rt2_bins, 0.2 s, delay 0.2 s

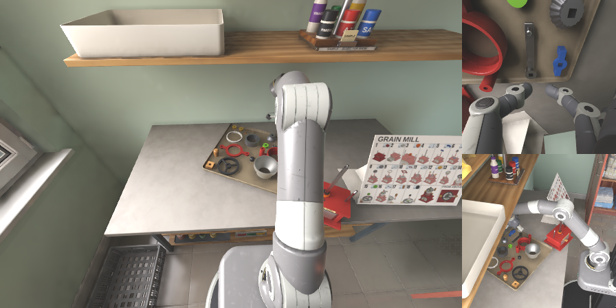R 666 -189 926, -8 -36 -93, 90 -42 8, 21, tips 0 -23 176, 30 125 157, 0 21 178, -30 121 160. Base. Camera 20 154 1504, 68 -3 -73, -4 -100 0

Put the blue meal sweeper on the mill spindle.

0 143 131 118 127 130 129 219 128 128 128 128 128 128 128 128 128 128 128 128 128 128 128
